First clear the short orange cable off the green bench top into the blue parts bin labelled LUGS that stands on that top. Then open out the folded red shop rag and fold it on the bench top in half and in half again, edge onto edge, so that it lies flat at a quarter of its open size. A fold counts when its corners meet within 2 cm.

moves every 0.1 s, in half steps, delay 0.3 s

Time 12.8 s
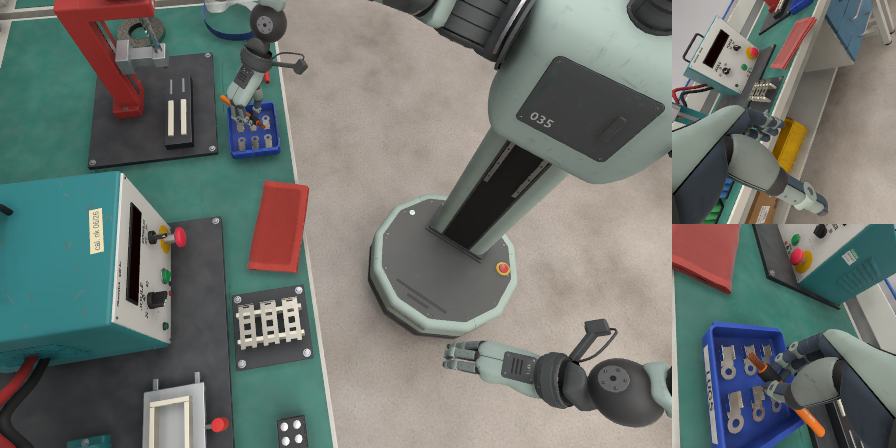C566 R458677394501600500434501425008t513529604i520549605m505550605r491536547e484575388 L563661265500600501594501466081t513510603i518411604m503411605r489410602e637565259

R523508477500498500500
R523508475
R521514478
R518520484
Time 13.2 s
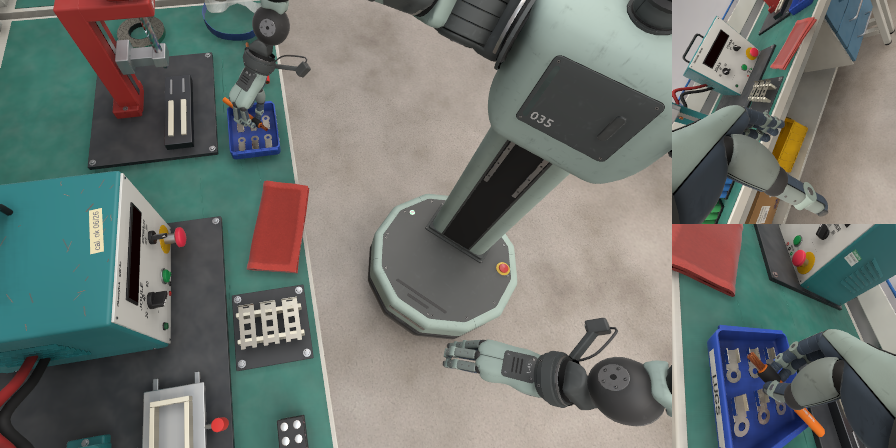C566 R461678391501600500434501425008t513529604i520549605m505550605r491536547e484575387 L563661265500600501594500466081t513510603i518411604m503411605r489410602e637565259

R511522491
R506518497
R502510500
hold
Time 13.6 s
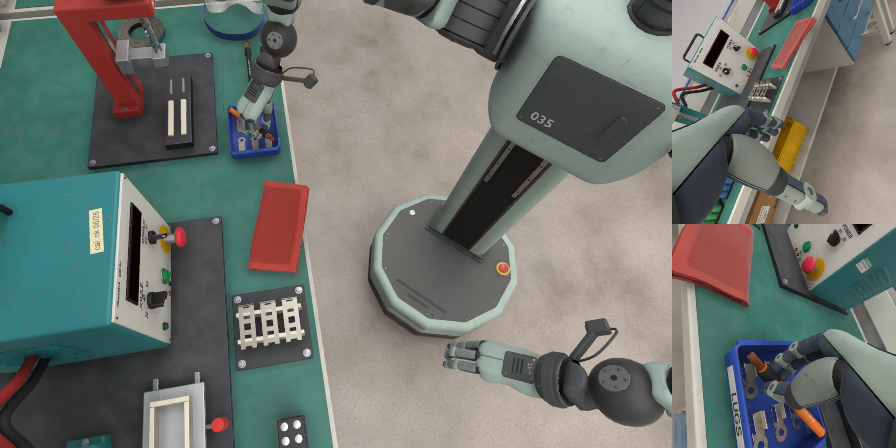C566 R464681388501600500435501424008t513529604i520549605m505550605r491536547e483577386 L563661265500600501594501466081t513510603i518411604m503411605r489410602e637565259

hold
hold
Rt500506498i499497499m500497499
Rt501500500i500499500m500499500
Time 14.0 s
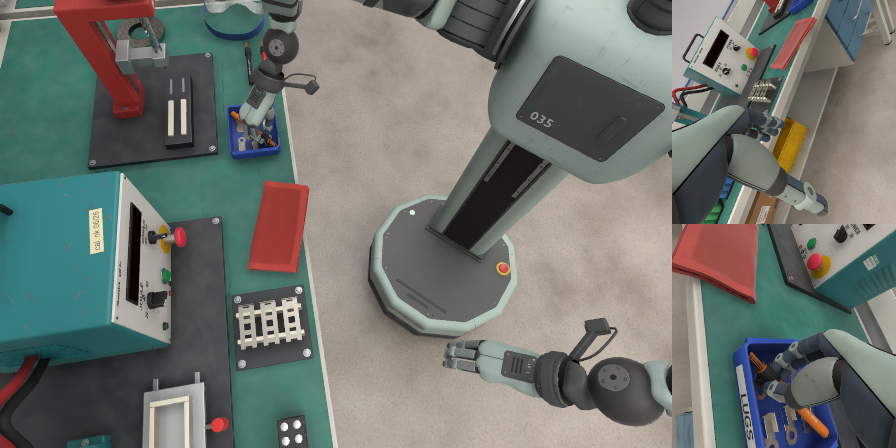C566 R464684388501600500435501424008t513529604i520549605m505550605r491536547e483578387 L563661265500600501594500466081t513510603i518411604m503411605r489410602e637565259

Rt500499500i500501500m500501500
hold
Rt500499500i500501500m500502500
Ri500502500
Rt500495500i500505500m500505500
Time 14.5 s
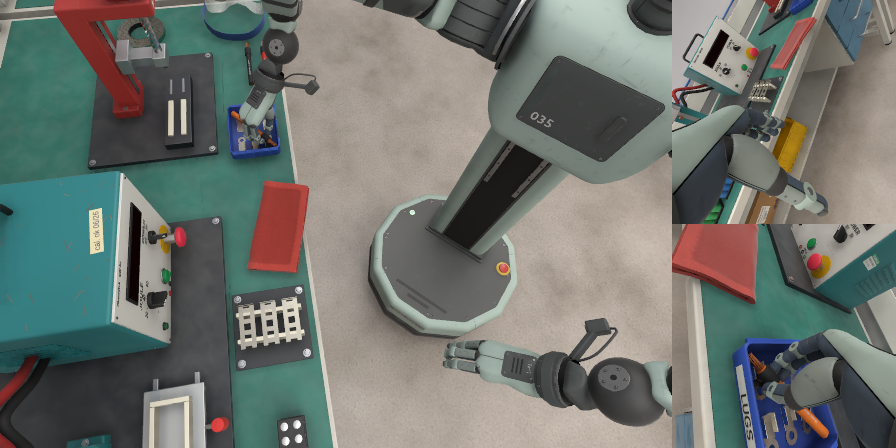C566 R464684388501600500435501424011t513527605i520550605m505551605r491536547e483578387 L563661265500600501594500466081t513510603i518411604m503411605r489410602e637565259

Ri500505500r500499504
Ri500504500
Rm500502500r500499504
Rr500499505
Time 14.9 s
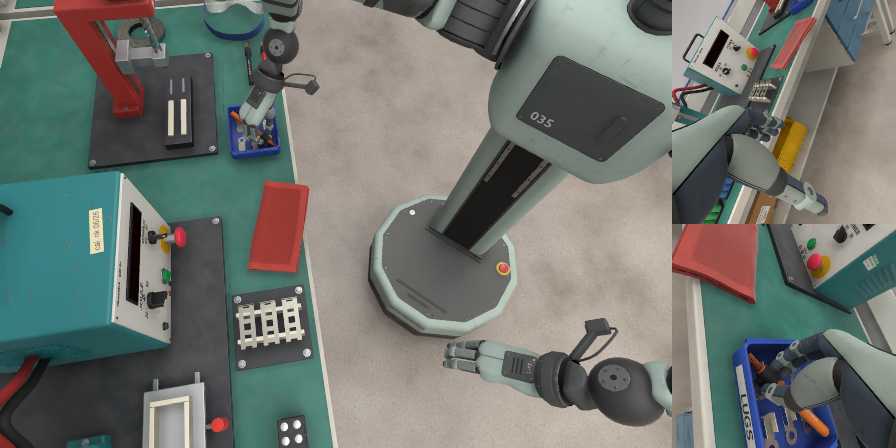C566 R464684388501600500435501424018t513524605i520554605m505555605r491536547e483578387 L563661265500600501594500466081t513510603i518411604m503411605r489410602e637565259

hold
Rr501499504
hold
Rr500500501
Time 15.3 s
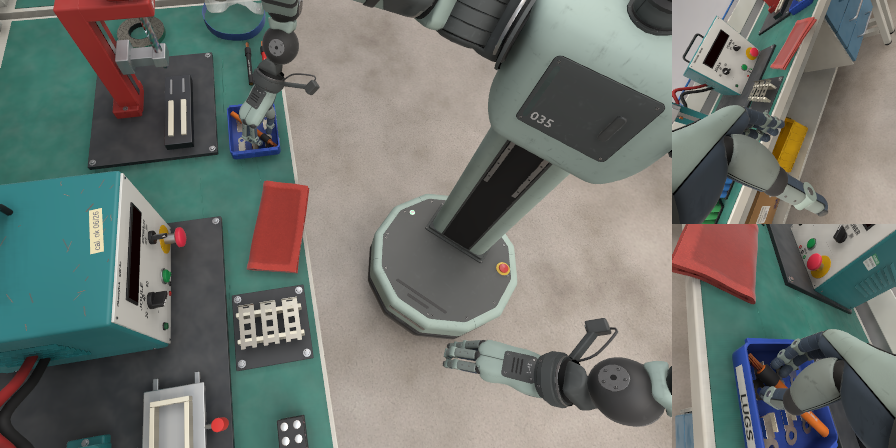C566 R464684388501600500435501424022t513522605i520556605m505557605r491534553e483578387 L563661265500600501594500466081t513510603i518411604m503411605r489410602e637565259

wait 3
R504478500t500497500i500503500m500503500
R505456495t500493500i500507500m500506500
R510442471t500490500i500510500m500509500
R517442444t500491500i500509500m500508500
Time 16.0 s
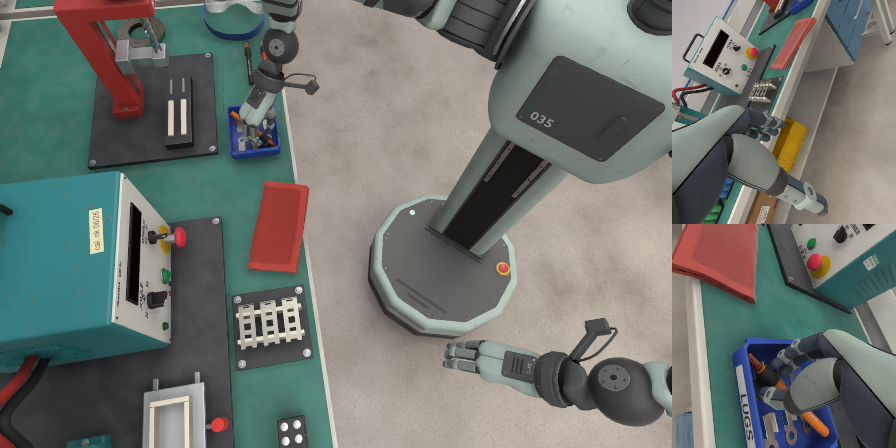C566 R464682388501600500435501424023t513522605i520557605m505557605r491534555e483577386 L563661265500600501594500466081t513510603i518411604m503411605r489410602e637565259

R525462414
R529488397i500502500m500503500
R529500391
R529504391
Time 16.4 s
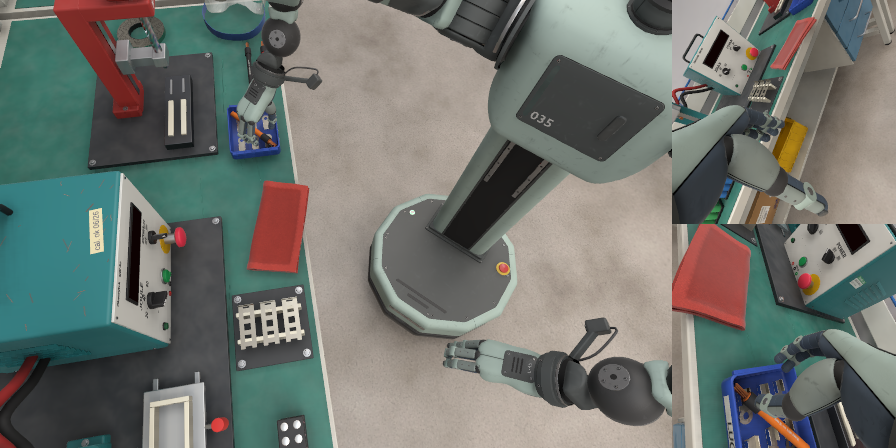C566 R466672377501600500435500424042t513512605i520567605m505566605r491534555e488568375 L563661265500600501594501466081t513510603i518411604m503411605r489410602e637565259

R528504403500510500500
R524506420500522502500e555500400
R517506446500532502500
R510508467500538502500
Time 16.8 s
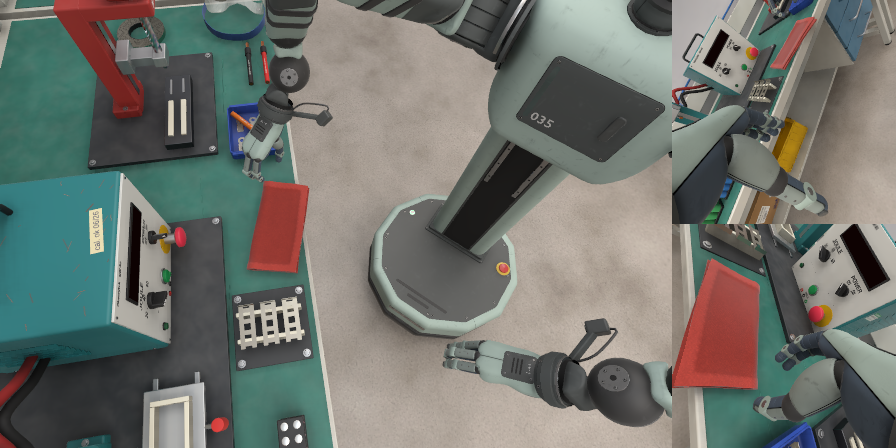C566 R472673353501600501431501428044t513511605i520567605m505568605r491534555e495565357 L563661265500600501594500466081t513510603i518411604m503411605r489410602e637565259

R507506479498540502500
R506506481498540502500
R506508481500540502500
R507508479500542502500
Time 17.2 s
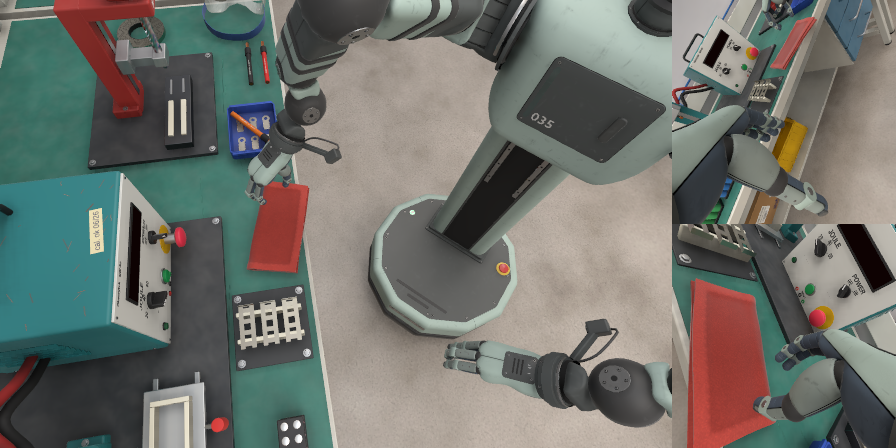C566 R474675346499600500417500445044t513511605i520567605m505568605r491534555e507566339 L563661265500600501594501466081t513510603i518411604m503411605r489410602e637565259

R504506480500542502500e575516449
R504506480500540502500e550504472
R504506482500540502500e530496488
R502506482500540502500e515494496
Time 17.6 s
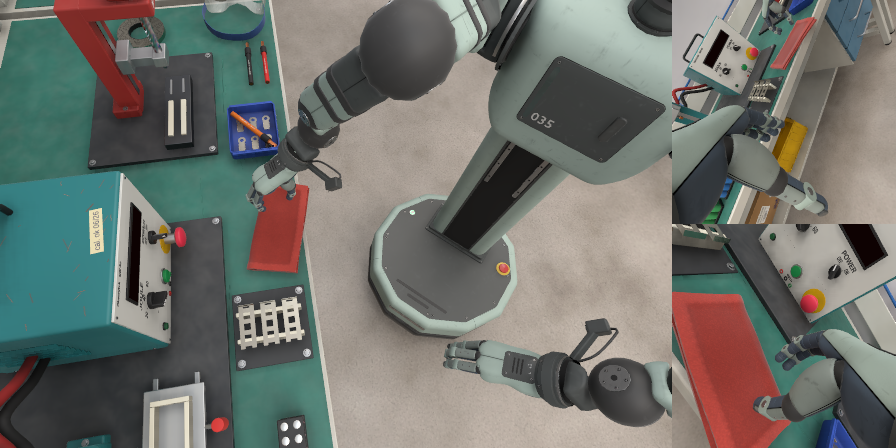C566 R475676342498600500405498470044t513511605i520567605m505568605r491534555e523569326 L563661265500600501594501466081t513510603i518411604m503411605r489410602e637565260

R502506484500536504500e504496500
R502504486500530504500e498498504
R503504490500522502500e494498503
R503502494500514500500e494498503
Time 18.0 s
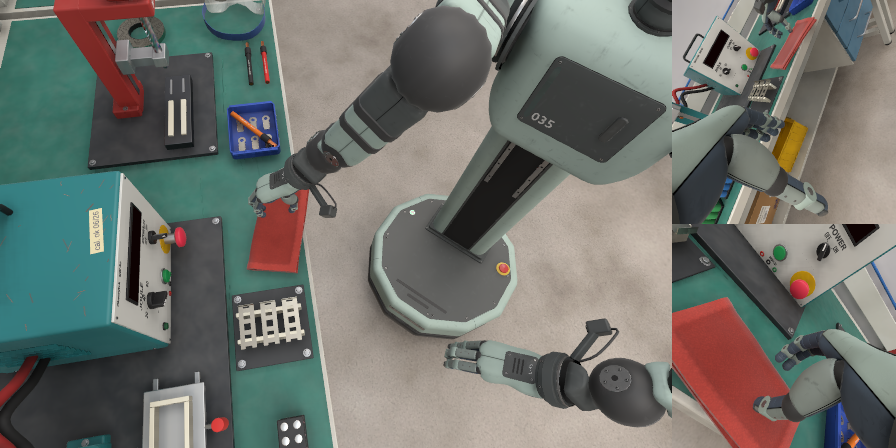C566 R475678338497600501400497497044t513511605i520567605m505568605r491534555e527568324 L563661265500600501594501466081t513510603i518411604m503411605r489410602e637565259

R502500500500508500500
hold
hold
R500498500
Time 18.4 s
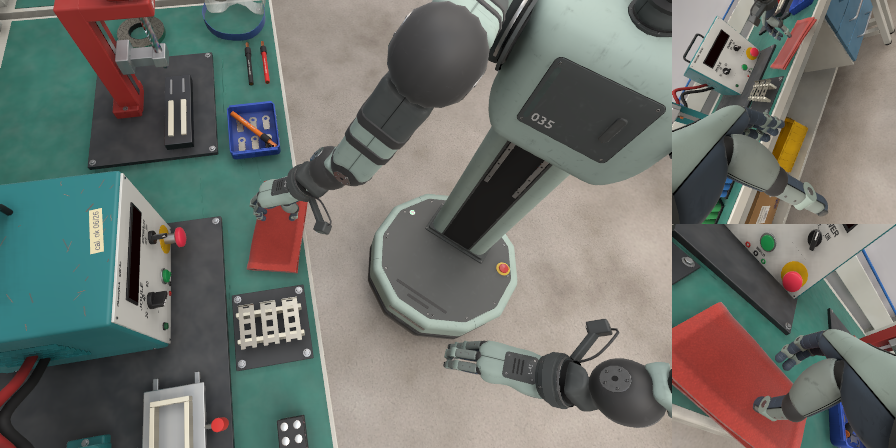C566 R476679336496600501400496509044t513511605i520567605m505568605r491534555e526568325 L563661265500600501594501466081t513510603i518411604m503411605r489410602e637565260

R500500500
R500504500
R500508500498500500500
R498510500
R498510500
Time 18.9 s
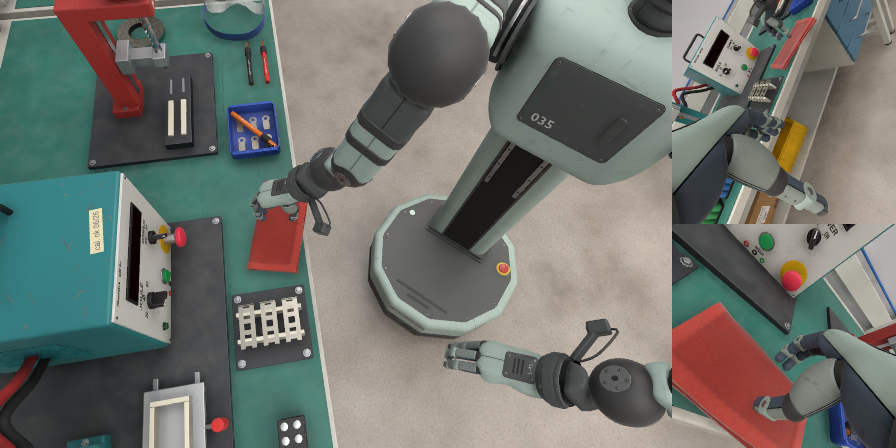C566 R476679336496600501400496509044t513511605i520567605m505568605r491534555e526568325 L563661265500600501594501466081t513510603i518411604m503411605r489410602e637565260

R500510502
R500510500
R500510500498498500500
R500508500
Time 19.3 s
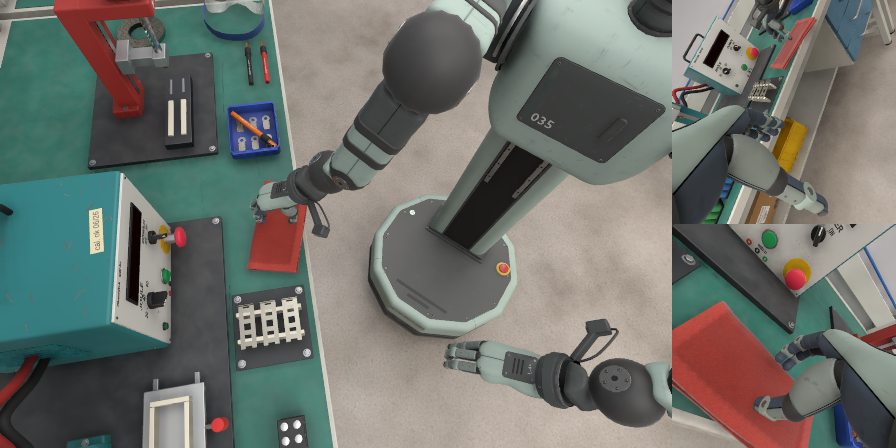C566 R475681335496600501400496509044t513511605i520567605m505568605r491534555e525570324 L563661265500600501594501466081t513510603i518411604m503411605r489410602e637565260

R500508502
R500510500
R500510502
R502510502
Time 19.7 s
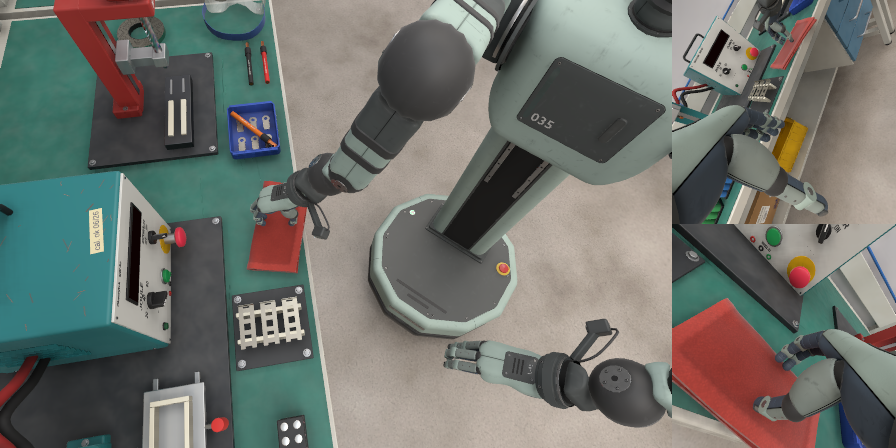C566 R475683335496600500400497508044t513511605i520567605m505568605r491534555e524572324 L563661265500600501594501466081t513510603i518411604m503411605r489410602e637565260

R502510502
R502510500
R502510502
R502496502
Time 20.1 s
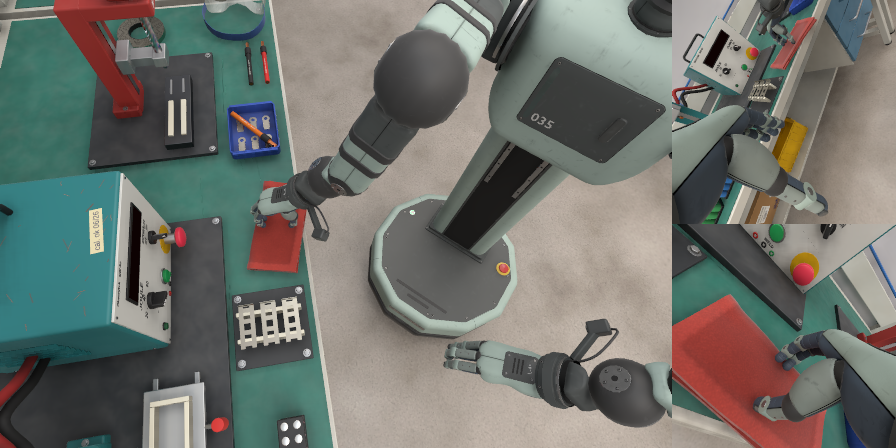C566 R475685335496600500400496508044t513511605i520567605m505568605r491534555e523574323 L563661265500600501594501466081t513510603i518411604m503411605r489410602e637565260

hold
R500500502
hold
hold
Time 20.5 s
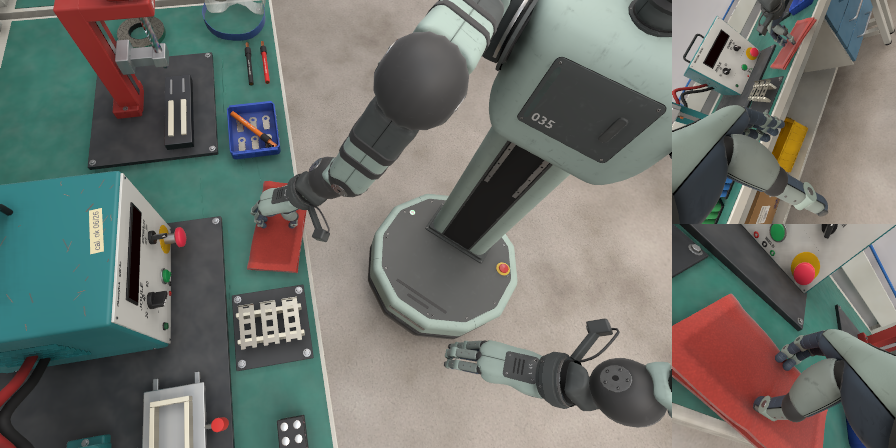C566 R475685335496600500400496508044t513511605i520567605m505568605r491534555e523574323 L563661265500600501594501466081t513510603i518411604m503411605r489410602e637565260

Rt500500499
R498500502500496500500
R489500505500486500500
R483500508500478500500
R478500511500472500500
R479500509500472500500
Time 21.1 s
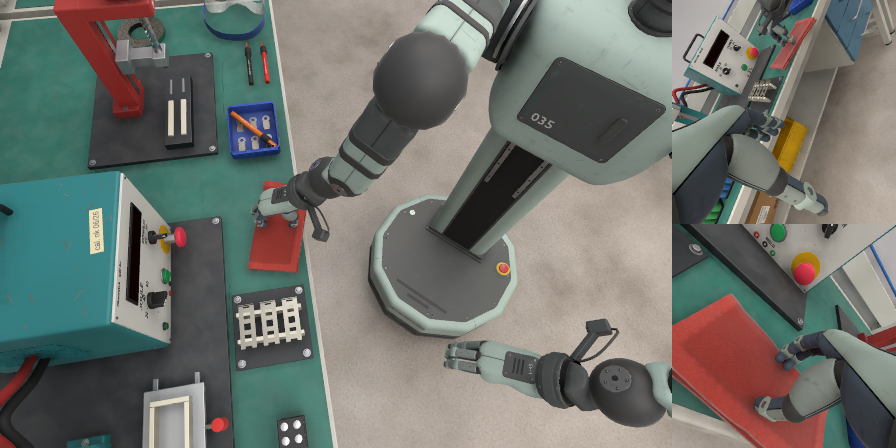C566 R475685335497600500400497506044t513511604i520567605m505568605r491534555e522574324 L563661265500600501594501466081t513510603i518411604m503411605r489410602e637565260

R481500508500478500500t500500501
R487500505500486500500
R496500503500492500500
hold
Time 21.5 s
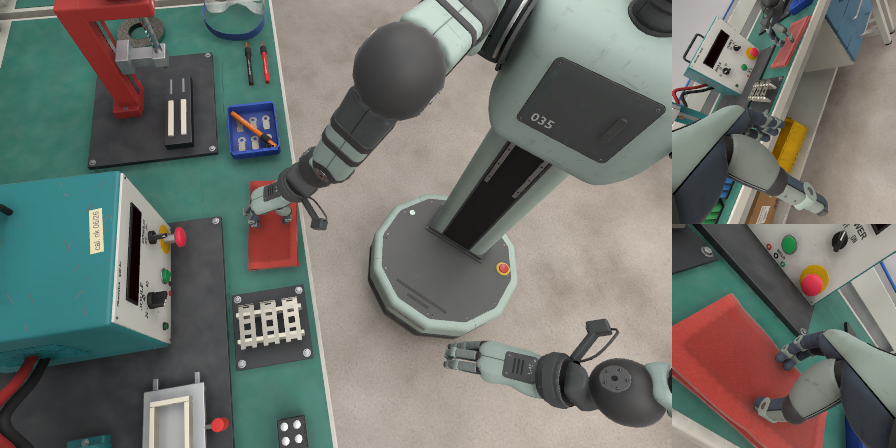C566 R470685336497600500401497487044t513511604i520567605m505568605r491534555e516574328 L563661265500600501594501466081t513510603i518411604m503411605r489410602e637565260

hold
hold
R500488502
R500476502
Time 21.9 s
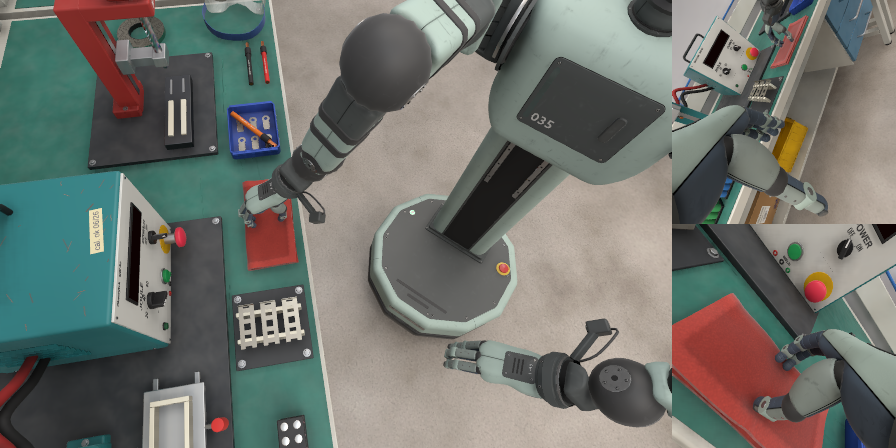C566 R469685337497600500402497482044t513511605i520567605m505568605r491534555e515574328 L563661265500600501594501466081t513510603i518411604m503411605r489410602e637565260

R500472500
R502476502
hold
hold
R500498500
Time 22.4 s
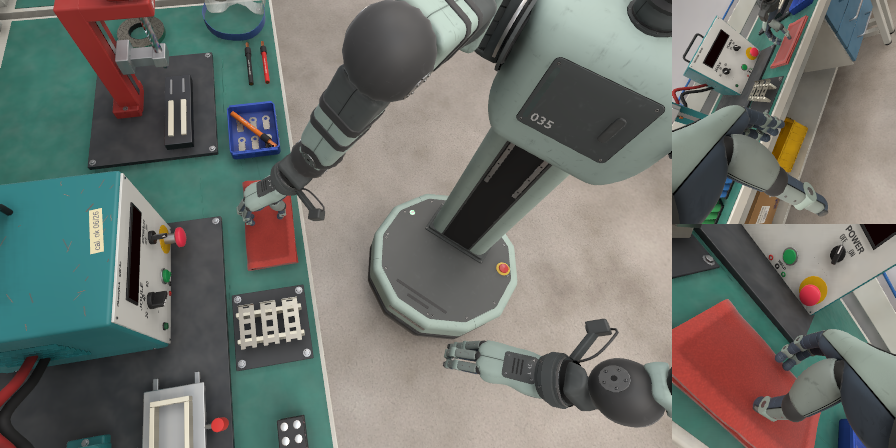C566 R469681337497600500402497482044t513511605i520567605m505568605r491534555e516569330 L563661265500600501594501466081t513510603i518411604m503411605r489410602e637565260

hold
R502498504t500501500i500498500m500498500
R508498517t500505500i500495500m500495500
R514496536i500495500
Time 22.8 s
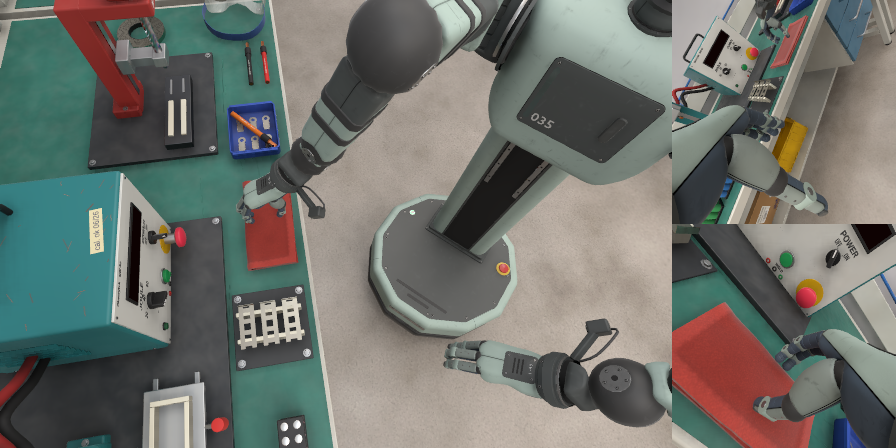C566 R469680337497600500402497482044t513511605i520567605m505568605r491534555e516569330 L563661265500600501594501466081t513510603i518411604m503411605r489410602e637565260

R522494555500500498500t500505500i500495500m500495500
R524494565t500505500i500495500m500495500
R526494568500500496500t500505500
R525494561t500504499i500498500m500499500
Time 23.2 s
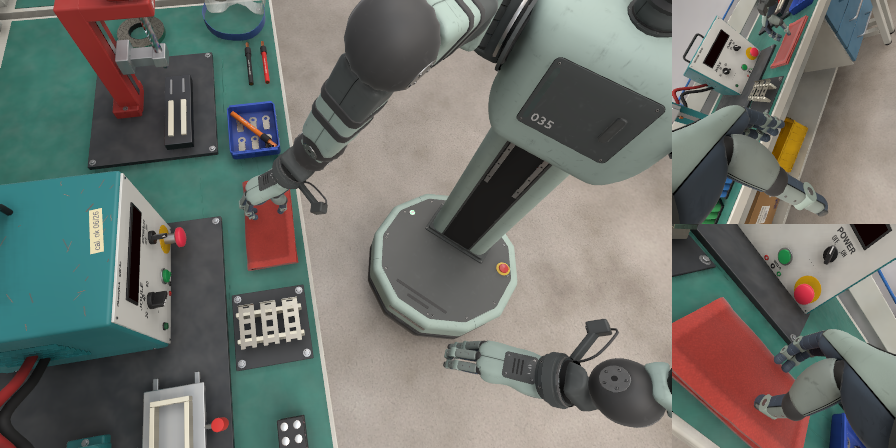C566 R471680341497600500402497482036t513515605i520563605m505563605r491534555e514568332 L563661265500600501594501466081t513510603i518411604m503411605r489410602e637565260

R518494549t500508498i500496499m500497499r500500498
R512496532t500501500i500499500m500499500r501500500
R506498517r500500501
Rr500500501
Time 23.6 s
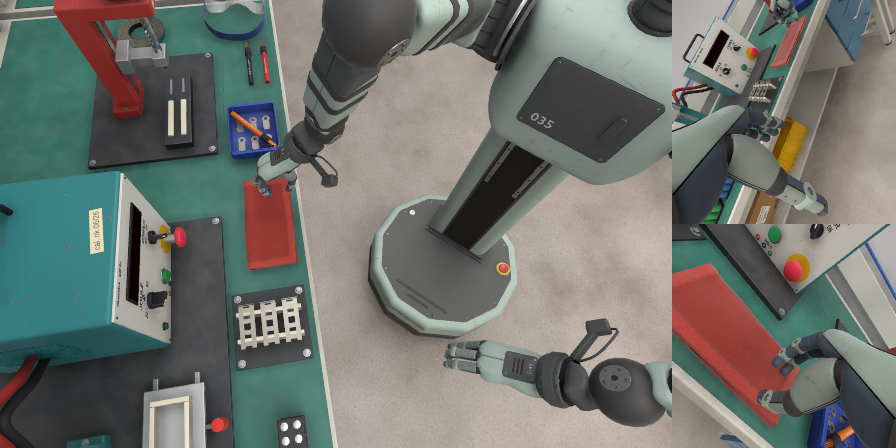C566 R476679354499600500402499483027t513520604i520559605m505559605r491534555e508566338 L563661265500600501594501466081t513510603i518411604m503411605r489410602e637565260

Ri500501500
hold
hold
R502504502
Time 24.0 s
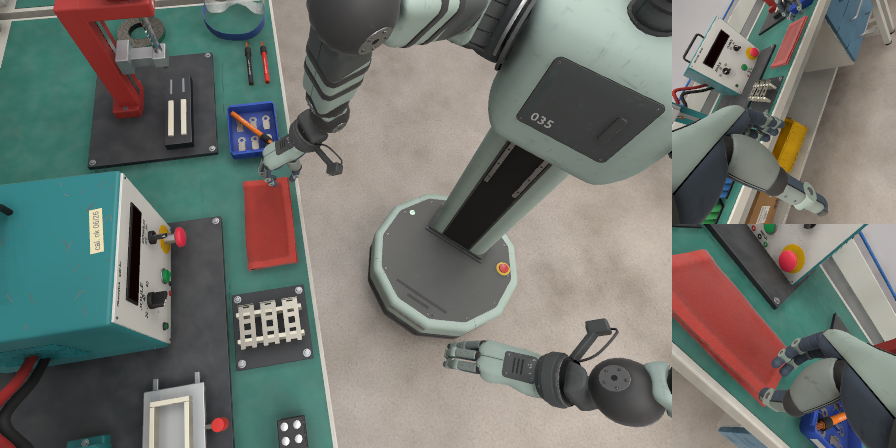C566 R477679357499600500402499483025t513520605i520558605m505558605r492534555e507566340 L563661265500600501594501466081t513510603i518411604m503411605r489410602e637565260

R502508502500500498500
R500510502
R500510502
R500510502
R500510502
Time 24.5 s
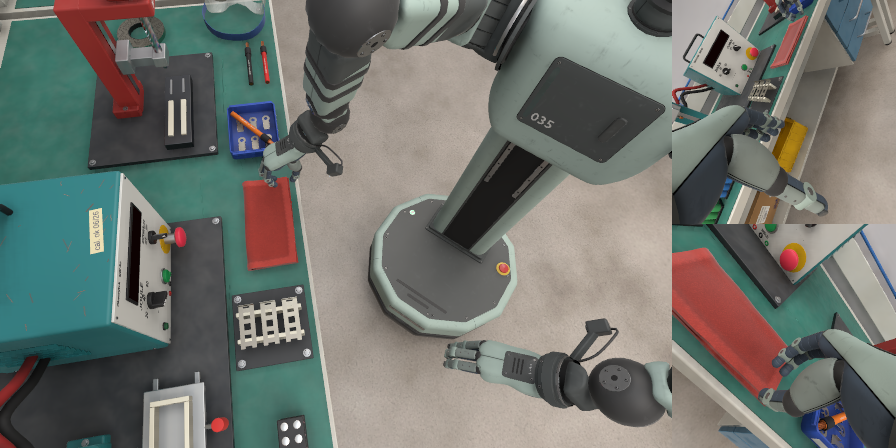C566 R477680357500600500402500483026t513520605i520559605m505558605r492534555e506567340 L563661265500600501594501466081t513510603i518411604m503411605r489410602e637565260

R500508502
R502508502
R502510502
R502510502
